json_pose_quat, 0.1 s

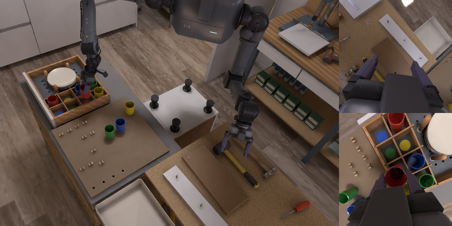R 255 -586 171, 19 -28 -94, -84 -54 -1, 56. L 559 280 355, 50 0 -87, 0 -100 1, 94. Camera 1307 22 1443, -63 -5 -78, -22 97 11
{"right": {"position": [0.255, -0.586, 0.171], "rotation": [0.079, 0.865, -0.472, 0.150], "gripper": 0.056}, "left": {"position": [0.559, 0.280, 0.355], "rotation": [0.003, 0.966, 0.000, 0.259], "gripper": 0.094}}

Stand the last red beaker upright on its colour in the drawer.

{"right": {"position": [0.254, -0.591, 0.161], "rotation": [0.083, 0.862, -0.478, 0.148], "gripper": 0.051}}
